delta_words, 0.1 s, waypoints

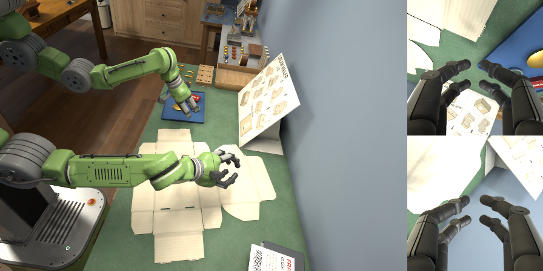R 148 533 404, 75 49 44, 13 -76 64, 14, tips 18 -15 146, 18 15 147, -18 15 146, -18 -15 146. L 11 580 723, 43 90 10, -48 14 86, 14, tips 18 15 147, 18 -14 146, -18 -15 146, -18 14 146. Base. Camera 1495, 8 70 71, 99 -12 0

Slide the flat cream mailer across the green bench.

R left 10 down 15 near 41 tipnear 12 ccw 5 tipleft 3 close 1t500500499i500500499m500500500r500500500 L right 10 down 3 near 11 tipaway 2 cw 6 tipright 1 close 1t500500499i500500500m500500500r500500500 B500500500
